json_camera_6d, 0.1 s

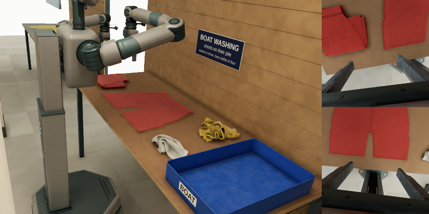R -189 -309 1750, -8 92 39, 44 39 -81, 128. L -415 -386 2107, -8 92 39, 45 39 -81, 128. Base. Camera 1611, 8 -91 -40
{"right": {"position": [-0.189, -0.309, 1.750], "rotation": [0.892, -0.111, 0.438, 0.445, 0.386, -0.808], "gripper": 0.128}, "left": {"position": [-0.415, -0.386, 2.107], "rotation": [0.892, -0.111, 0.439, 0.445, 0.386, -0.808], "gripper": 0.128}, "base": [0.000, 0.000, 0.000]}

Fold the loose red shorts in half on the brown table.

{"right": {"position": [-0.188, -0.309, 1.750], "rotation": [0.892, -0.112, 0.437, 0.444, 0.388, -0.808], "gripper": 0.128}, "left": {"position": [-0.415, -0.386, 2.107], "rotation": [0.892, -0.111, 0.438, 0.445, 0.389, -0.807], "gripper": 0.128}, "base": [0.018, 0.044, 0.011]}
